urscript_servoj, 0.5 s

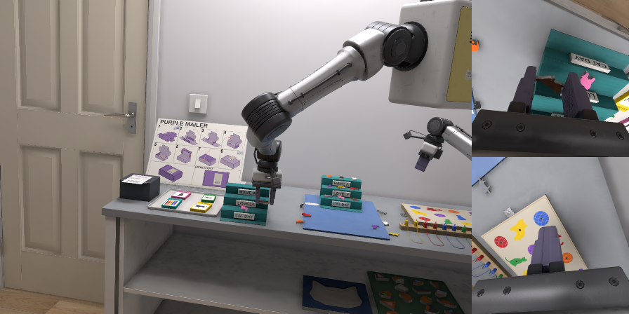R joints -18 15 14 129 29 -100 -30, 307 -327 936, 23 15 -96, 53 -85 -1, 0. L joints 14 58 -51 104 47 -67 14, 361 361 839, 4 -2 -100, 45 89 0, 37. Torso joints 577. Base. Camera -807 1117 1250, 86 -47 -19, -46 -88 7
servoj([-0.3178, 0.2559, 0.2398, 2.2549, 0.4975, -1.7375, -0.5286]) # right
rq_move(255) # right
servoj([0.2384, 1.0067, -0.8892, 1.8122, 0.8282, -1.1671, 0.2416]) # left
rq_move(155) # left
set_torso([0.577])
set_base([0.000, 0.000, 0.0000])

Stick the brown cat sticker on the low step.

rq_move(253) # right
servoj([0.2734, 1.0009, -0.9239, 1.7317, 0.8671, -1.1186, 0.0097]) # left
rq_move(157) # left
set_base([0.000, 0.000, 0.0001])
